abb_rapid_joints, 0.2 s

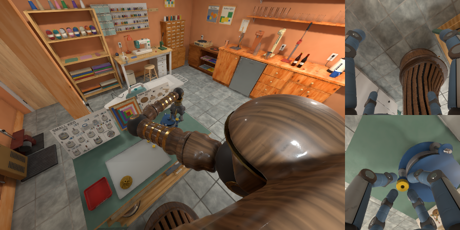R joints -22 69 97 91 -68 -84 -69, 645 -498 1012, 0 0 -100, 100 -6 0, 39, tips 0 -29 179, 29 0 179, 0 29 179, -29 0 179. L joints 2 -48 51 121 35 -87 150, 49 563 867, 0 0 -100, 97 23 0, 195, tips 0 110 179, 110 0 179, 0 -110 179, -110 0 179. Torso joints 546. Base. Head -36 46. Camera 99 -46 1792, 56 -41 -72, -59 -81 0
T_ROB_R: MoveAbsJ [-22.1,68.5,97.2,91.5,-68.0,-83.9,-68.7], vmax, fine, tool0;
T_ROB_R: g_MoveTo 38.6;
T_ROB_R: Set_thumb [0.0,-29.3,178.9];
T_ROB_R: Set_index [28.6,-0.2,178.7];
T_ROB_R: Set_middle [0.1,28.9,178.7];
T_ROB_R: Set_ring [-28.6,0.2,178.9];
T_ROB_L: MoveAbsJ [1.6,-48.2,50.8,121.4,35.4,-86.5,150.0], vmax, fine, tool0;
T_ROB_L: g_MoveTo 195.4;
T_ROB_L: Set_thumb [0.0,109.7,178.8];
T_ROB_L: Set_index [109.8,0.0,178.8];
T_ROB_L: Set_middle [0.0,-109.7,178.9];
T_ROB_L: Set_ring [-109.8,0.0,178.8];
Set_torso [545.8];
Set_base [0.0,0.0,0.0];
Set_head [-36.1,45.8];

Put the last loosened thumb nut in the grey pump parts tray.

T_ROB_R: MoveAbsJ [-21.9,70.7,99.4,91.5,-70.2,-81.7,-45.5], vmax, fine, tool0;
T_ROB_R: g_MoveTo 38.8;
T_ROB_R: Set_thumb [0.0,-29.6,178.4];
T_ROB_R: Set_index [28.4,0.4,178.6];
T_ROB_R: Set_middle [0.2,28.7,178.7];
T_ROB_R: Set_ring [-29.6,0.0,178.8];
